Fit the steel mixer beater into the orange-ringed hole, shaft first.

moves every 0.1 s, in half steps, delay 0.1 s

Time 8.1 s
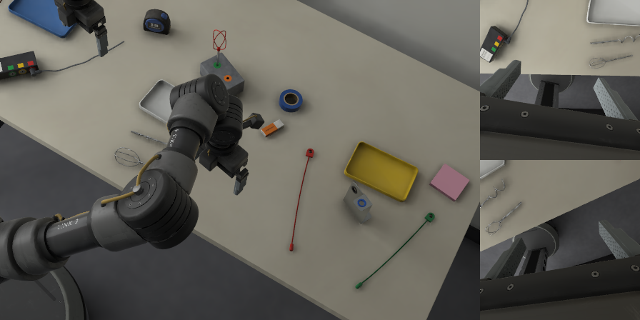C562 R522833414500600500573500432110e495757358 L447822492500600500573500432110e378741476

hold
R496496492502496501500
R491492480505488507491e492488472
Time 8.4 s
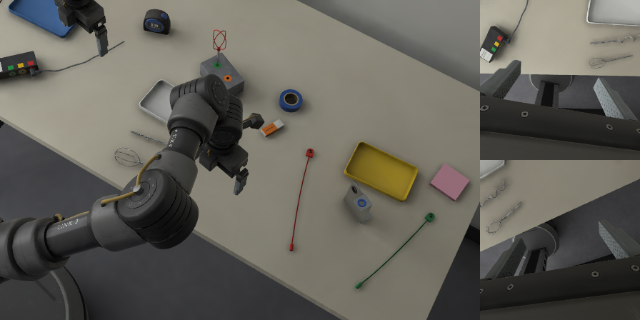C562 R522833414500600500573500432110e495757358 L447822492500600500573500432110e378741476

R480486455510476513500e485486439
R469480428516464518493e478484407
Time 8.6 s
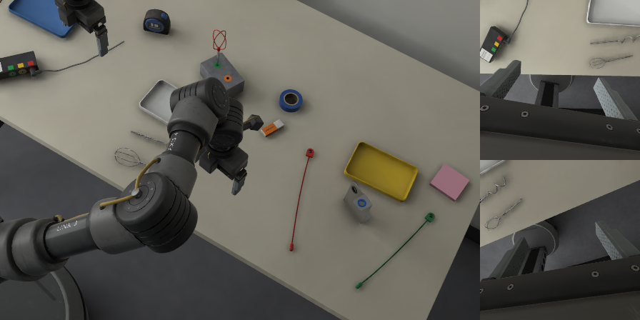C562 R521832412497600502576503435101e495756356 L447822492500600500573500432110e378741476

R462478404522458521500e476498374
R457480392528458520492e471508359
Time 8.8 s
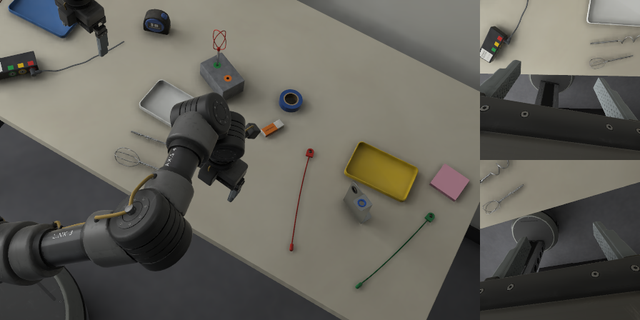C562 R518830405491599507583511446094e493755348 L447822492500600500573500432110e378741476

R452488388532460518500e465524347
R448498393537464515490e463546343
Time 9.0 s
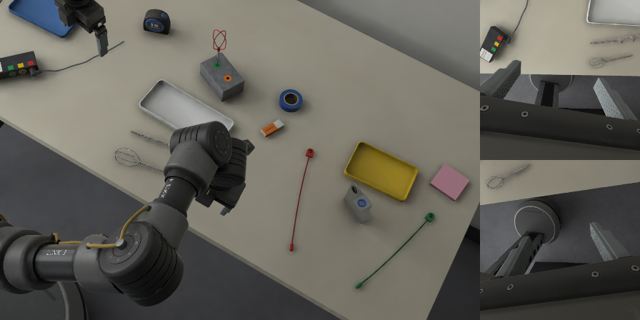C562 R514829394483597515589521459086e490755335 L447822492500600500573500432110e378741476

R448510408537470512500
R450520428536476509500
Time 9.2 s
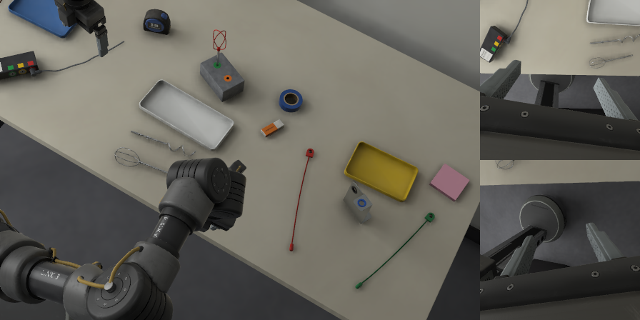C562 R509829384477594524592530473076e486759320 L447822492500600500573500432110e378741476

R455528445535480508500
R456536462533480507489e488614410
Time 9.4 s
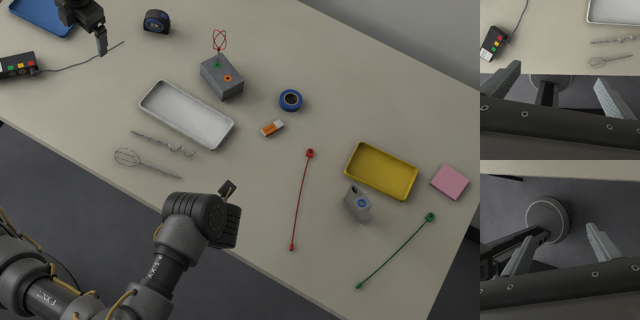C562 R504831378472590534592534484076e484768307 L447822492500600500573500432110e378741476

R457544483532480505500e486600432
R456550500533478504500e479574447
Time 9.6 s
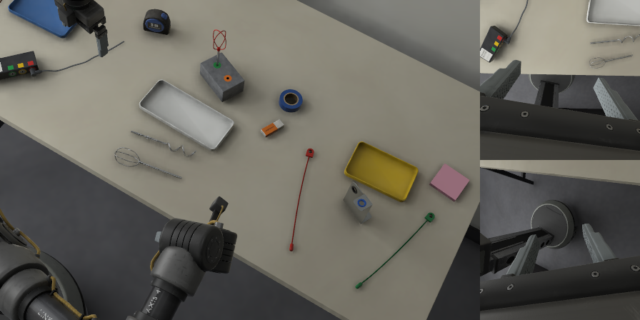C562 R500834375468585542592538494065e483780297 L447822492500600500573500432110e378741476

R452556515534478502491e474556456
R450562536534474502500e490548474
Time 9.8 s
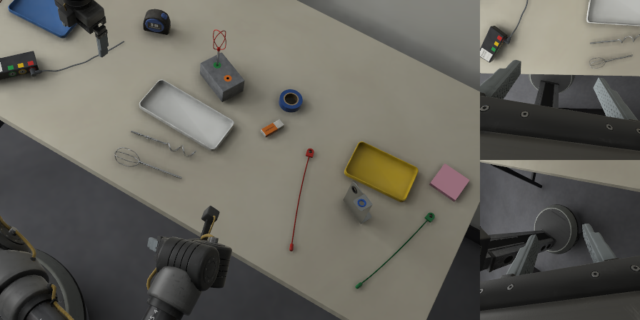C562 R496839375464580549592538505058e481788292 L447822492500600500573500432110e378741476

R445570561533470501494
R447566583528466497500
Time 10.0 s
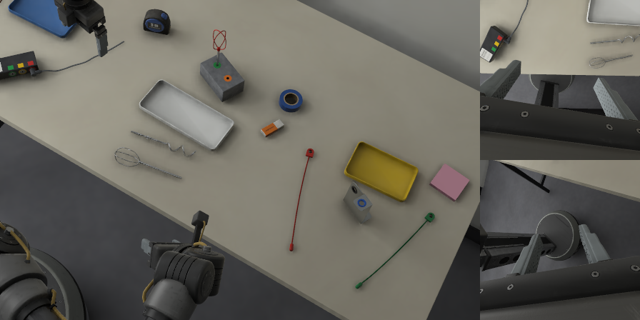C562 R491845379459574554591538517050e479792289 L447822492500600500573500432110e378741476

R451560597521464494500
R453550604512464489500
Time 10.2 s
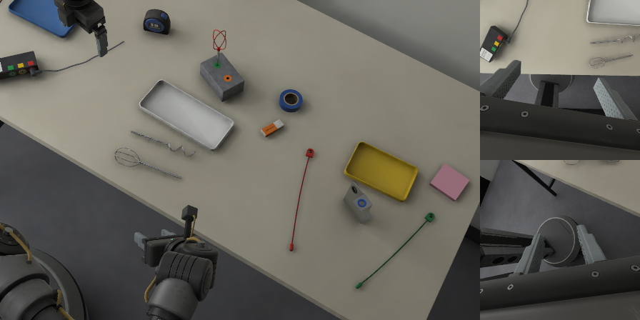C562 R486851387454569555589534531050e483798291 L447822492500600500573500432110e378741476

R454544607506462484500 L499500502
R454540607499460479500e594630663
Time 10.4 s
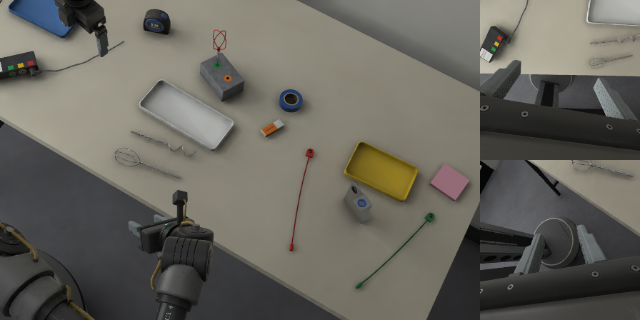C562 R482856397450569552585530542050e492810298 L447822492500600500573500432110e378741476

R455536605494458472500e583576682
R461532598487460466500e569510681
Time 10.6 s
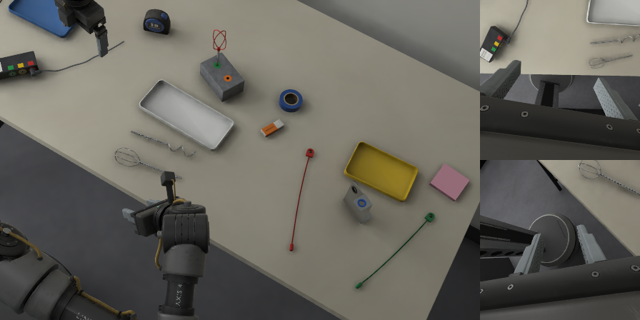C562 R478860407448573545581524554050e501824313 L447822492500600500573500432110e378741476

R467526587483462460500e556458675
R477526579480462455500e541414668
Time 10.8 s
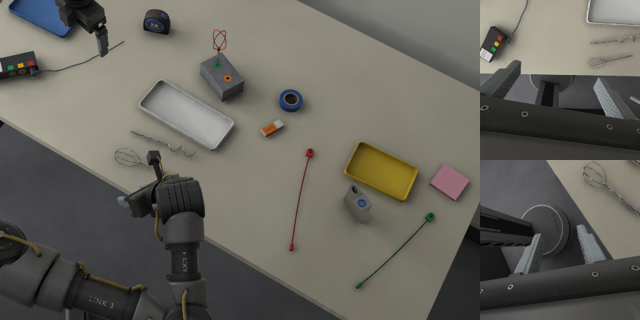C562 R475863416452580535575518563050e508827330 L447822492500600500573500432110e378741476

R486524574477462450500e520388674
R497524567472464443500e501368682
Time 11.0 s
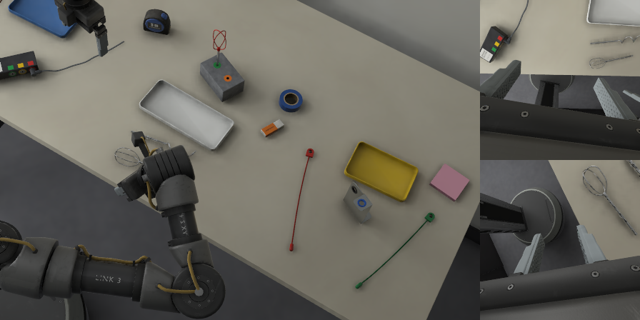C562 R472865424460589524569512571050e512820346 L447822492500600500573500432110e378741476

R506522562470466439500e474362686
R514518553470468436500e449364678
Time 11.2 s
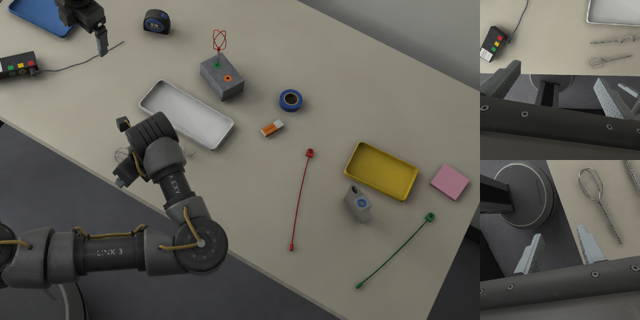C562 R472868430475596511562507578050e513809363 L447822492500600500573500432110e378741476

R519514549471472437500e425380674
R522510546472474436500e400390672
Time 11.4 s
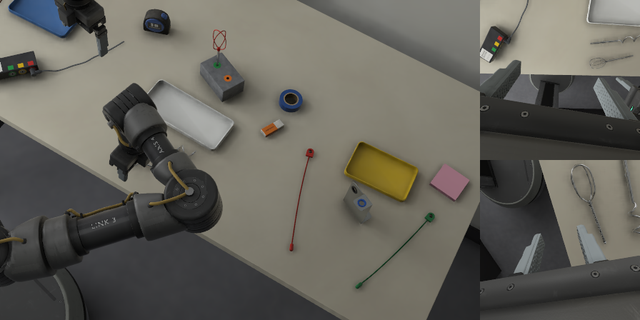C562 R474870435495600500554503584050e509796380 L447822492500600500573500432110e378741476

R522508546472474436500e379410670
R519506546474476437500e368432658
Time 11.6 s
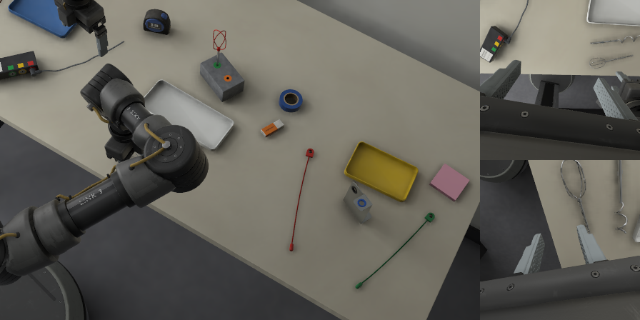C562 R476870439516598491547501588050e501785396 L447822492500600500573500432110e378741476

R513506544476478444500e362452640
R506506536482482456500e376472610
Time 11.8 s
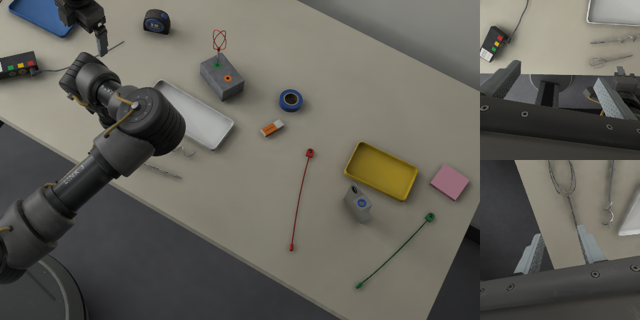C562 R478871444536592485540500592050e489778411 L447822492500600500573500432110e378741476

R501506527489488470500e405486575
R500504516494494482500e440496544
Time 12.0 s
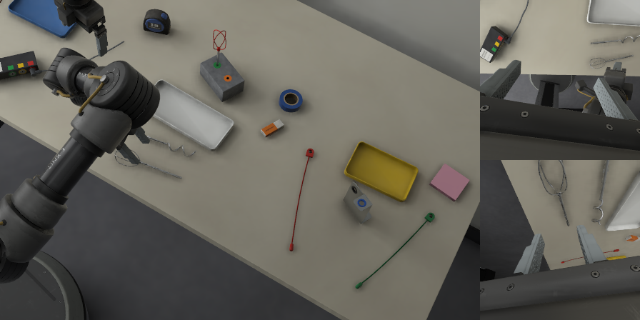C562 R479871447549585481535500594050e477774423 L446822492500600500573500432110e378741476

hold
hold
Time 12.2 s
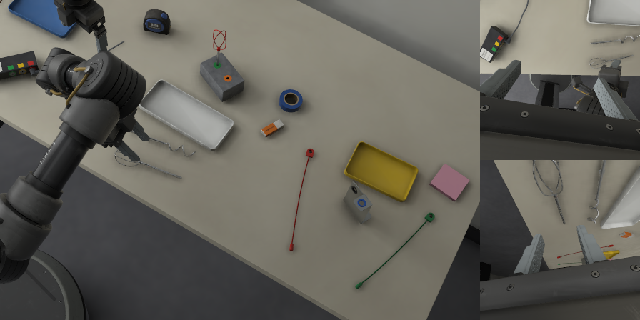C562 R479872449554582481533500594050e470774428 L447822492500600500573500432110e378741476

R500500500500498500500
hold
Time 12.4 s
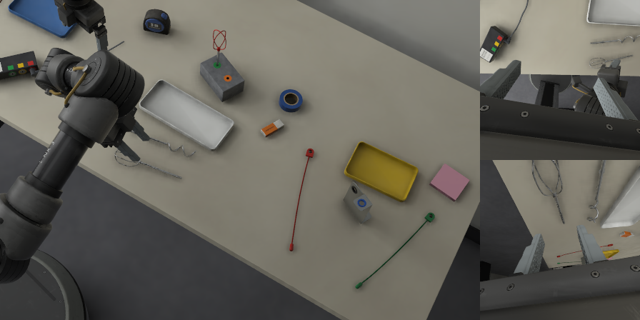C562 R479872449554582481533500594050e469774428 L447822492500600500573500432110e378741476

R498502499500500500496
R503514497e496502505
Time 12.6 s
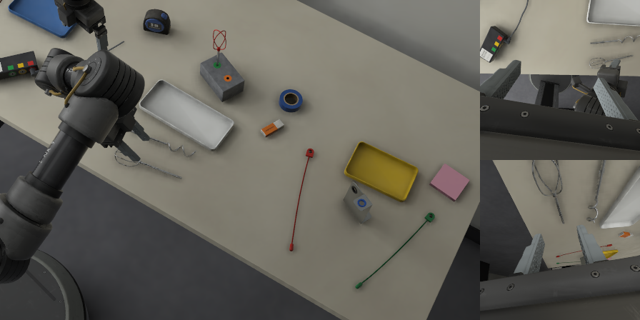C562 R479872449554582481533500595050e469774428 L447822492500600500573500432110e378741476

R508530496500500500483e490502510
R519550495e484508516
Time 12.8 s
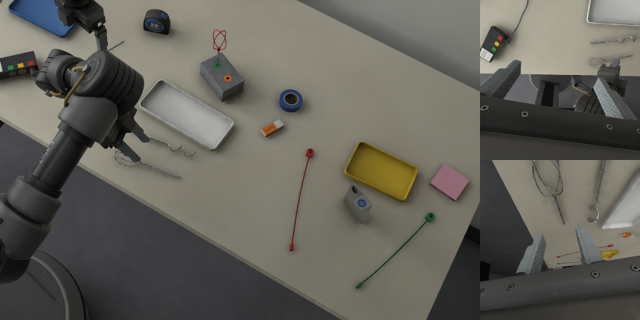C562 R479873448554582481533500594039e469774429 L447822492500600500573500432110e378741476

R525564492500498500490e493524518
R528566492e507538514
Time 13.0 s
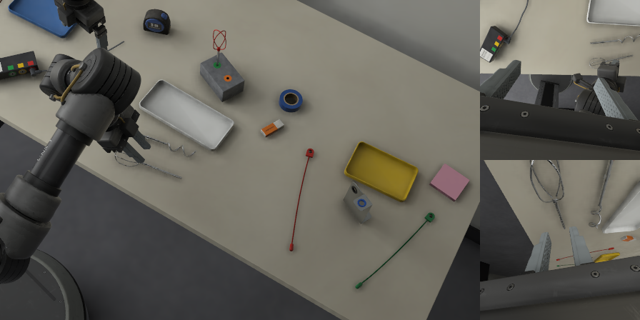C562 R481878448554582481533500595023e467775430 L447822492500600500573500432110e378741476

R525558492e516542508
R521542494
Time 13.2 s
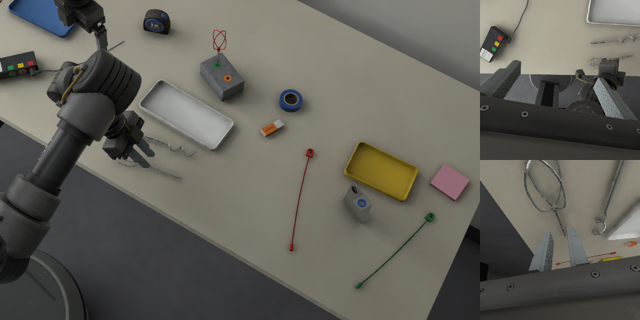C562 R484884447554582481532500595022e468778432 L447822492500600500573500432110e378741476

R515528494
R510520498
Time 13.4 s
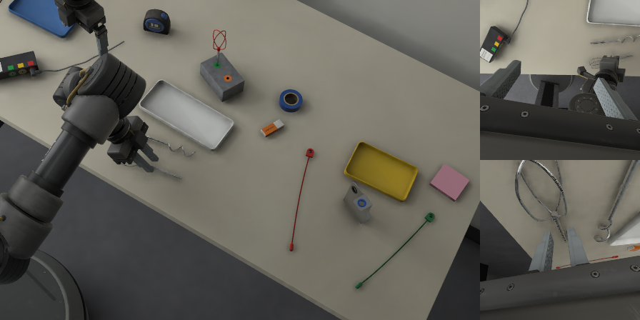C562 R486888447554582481532500595022e469782432 L447822492500600500573500432110e378741476

R508516496
R507512498
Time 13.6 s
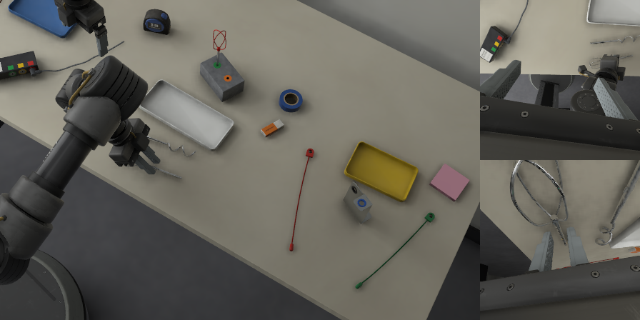C562 R487890446554582481532500595022e470783432 L447822492500600500573500432110e378741476

R505510497
hold
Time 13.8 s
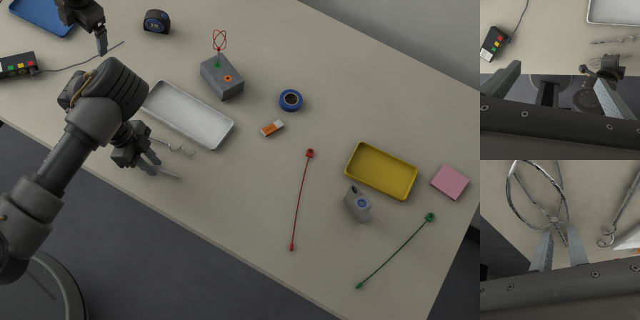C562 R487891446554582481532500595022e471785432 L447822492500600500573500432110e378741476

hold
hold
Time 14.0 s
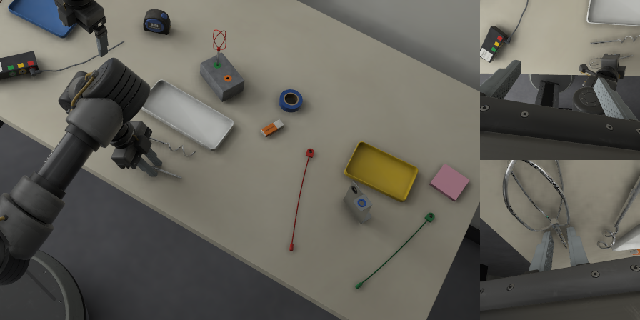C562 R487892446554582481532500595022e471785432 L447822492500600500573500432110e378741476

R499500502500500500478
hold
R500500500
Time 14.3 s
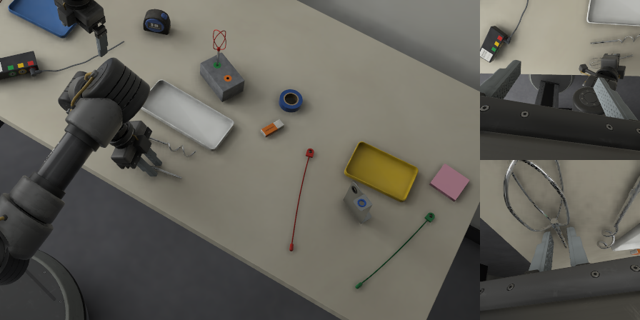C562 R487892446554582481532500595020e471785432 L447822492500600500573500432110e378741476

hold
hold
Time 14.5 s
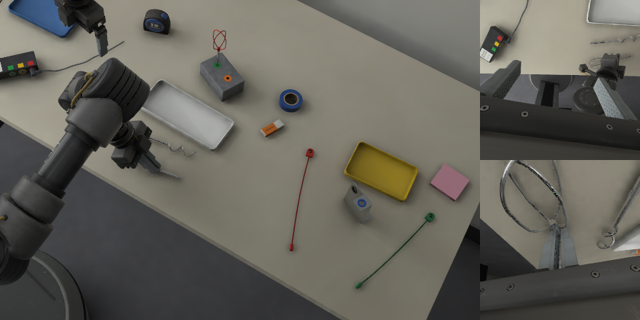C562 R487892446554582481532500595005e471785432 L447822492500600500573500432110e378741476

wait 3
R500480500
R505456504502500501500
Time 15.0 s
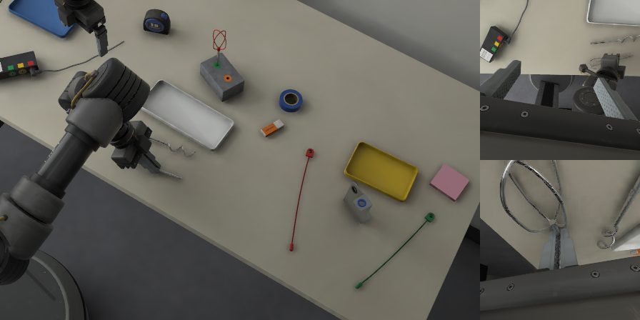C562 R487892446554582481532500595004e471785432 L447822492500600500573500432110e378741476

R517424511510504503500
R533402522522510505500e525414435
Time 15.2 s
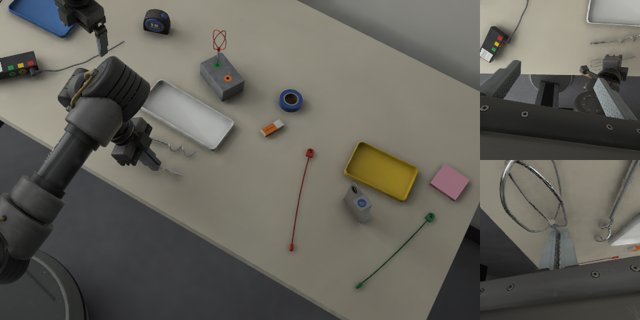C562 R488887447554582482532500595004e471782431 L447822492500600500573500432110e378741476

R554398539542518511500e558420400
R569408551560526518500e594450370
